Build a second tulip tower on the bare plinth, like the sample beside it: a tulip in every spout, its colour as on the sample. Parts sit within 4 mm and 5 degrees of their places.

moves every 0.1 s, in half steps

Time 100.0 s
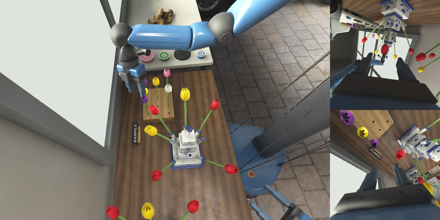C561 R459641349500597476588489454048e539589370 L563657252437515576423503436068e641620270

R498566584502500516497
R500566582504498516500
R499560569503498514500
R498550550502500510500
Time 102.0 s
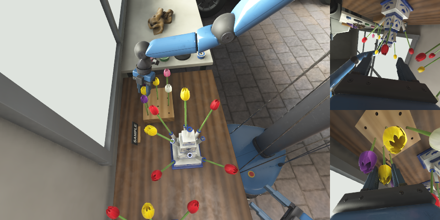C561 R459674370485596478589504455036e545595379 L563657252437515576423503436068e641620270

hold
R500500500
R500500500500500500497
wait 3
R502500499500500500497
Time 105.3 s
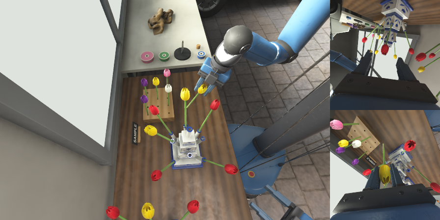C561 R525634340466594494584528454030e606620375 L563657252437515576423503436068e641620270

R555458416488496513500
R555458414487494511500
R554458413487494511500
R552460413488494513500
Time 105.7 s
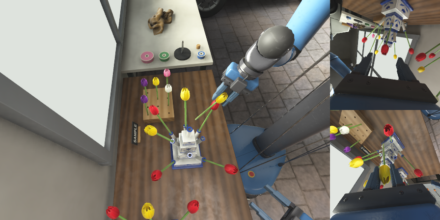C561 R538625322458589485583532454030e608620376 L563657252437515576423503436068e641620270

R548462415488494513500
R538472425489494511500
R526484445490496508500
R515494466
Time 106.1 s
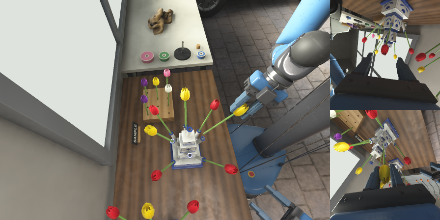C561 R547619307451584477581535454030e607620374 L563657252437515576423503436068e641620270

R506498487496498501500
hold
hold
hold
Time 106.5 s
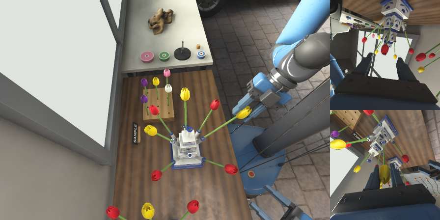C561 R547619306450583475582535454030e607620374 L563657252437515576423503436068e641620270

R495508498
R490516497
R491520499
R491522499
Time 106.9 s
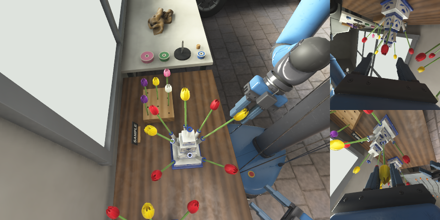C561 R546622305450583475582535454030e607620375 L563657252437515576423503436068e641620270

R487528501
R485536499
R483540500
R483542500
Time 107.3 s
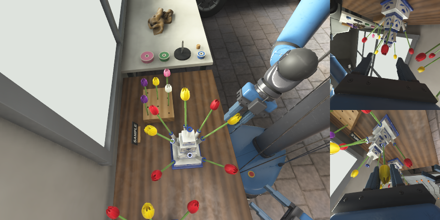C561 R542629305451583475582535454030e609620377 L563657252437515576423503436068e641620270

R487540501501500502500
R494532500500500504500
R497516499
R500504500
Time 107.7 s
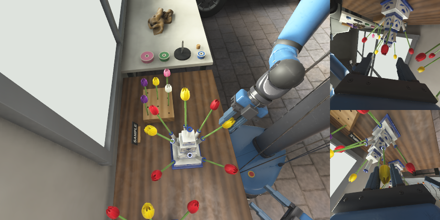C561 R540636305449582476581536454030e611620380 L563657252437515576423503436068e641620270

hold
hold
R500500500500500500524
hold
hold
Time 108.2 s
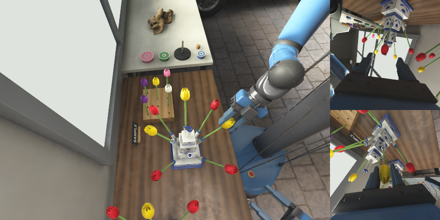C561 R540636305449582475581537454038e611620380 L563657252437515576423503436068e641620270

hold
hold
hold
R504486500
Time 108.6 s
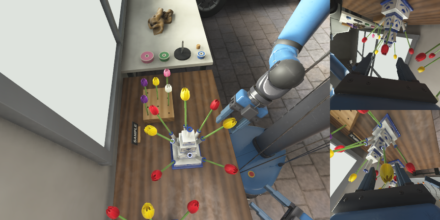C561 R541636305449582476581537454054e611620380 L563657252437515576423503436068e641620270

R515466501
R522442502
R524422501
R511422502500502500500
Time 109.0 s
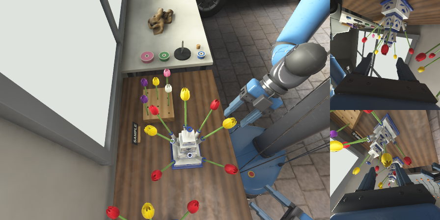C561 R545622305449582475581537454054e609620377 L563657252437515576423503436068e641620270

R491436504502504499500
R462456506502506499500
R435478508500506500500
R414500512500508500500
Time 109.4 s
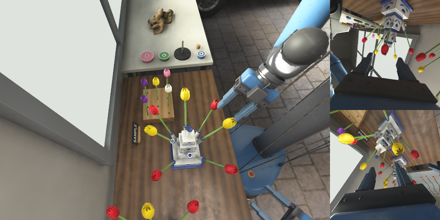C561 R535614307448582478579537451054e602620368 L563657252437515576423503436068e641620270

R403516516500508500500
R400526519498508501500
R401534521497508499500
R405536526497508499497
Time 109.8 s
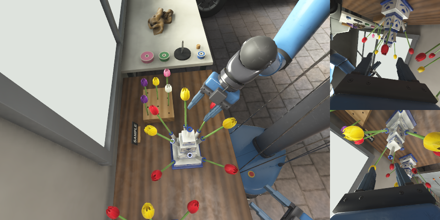C561 R513621311448583480576535446054e595619364 L563657252437515576424503436068e641620270

R407536532496508500500
R411536541495508498500
R416534554492510497500
R425528568492510495497
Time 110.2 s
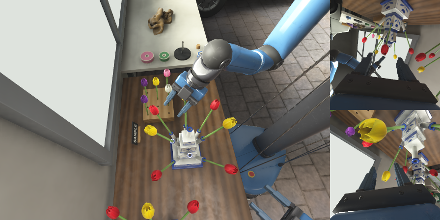C561 R494628321449583480573530439048e587617364 L563657252437515576424503436068e641620270

R439522580489508494500
R451518590487508494497
R464516595487508494500
R474518598486506492500
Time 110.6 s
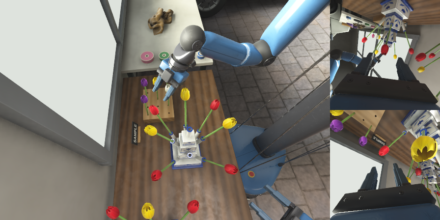C561 R483632340452584474571520433045e583617369 L563657252437515576423503436068e641620270

R481520600486506492500
R485528598487506494500
R483536595488504496500
R482546591488504496500
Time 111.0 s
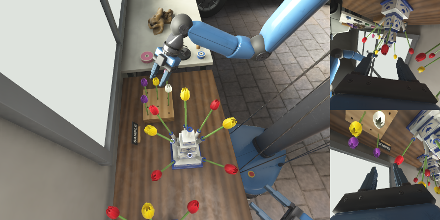C561 R479639362455583467570510429045e581616376 L563657252437515576423503436068e641620270

R478554586488504496500
R477560580490502497500
R478564575491502499500
R481562561493502498500
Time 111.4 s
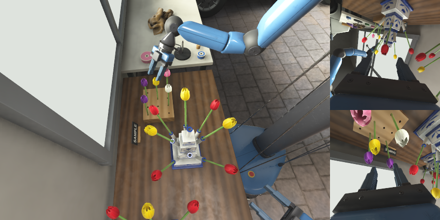C561 R474653379456581461569502427045e578615382 L563657252437515576423503436068e641620270

R485552544496502500500
R492536524
R499516509
R501502502
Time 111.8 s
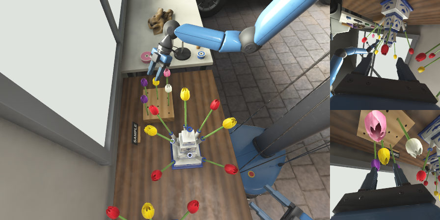C561 R472660384456580460568501427045e575614385 L563657252437515576423503436068e641620270

hold
hold
R502522499501500502500
R504544499501500502497
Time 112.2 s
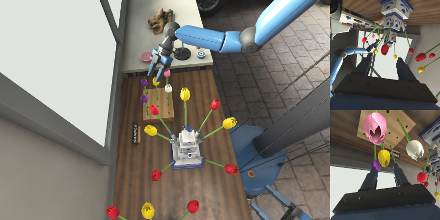C561 R473663383455580460568502427045e575614385 L563657252437515576423503436068e641620270

R504550499501500502500
R502546499
R502538499501500502497
R501526502
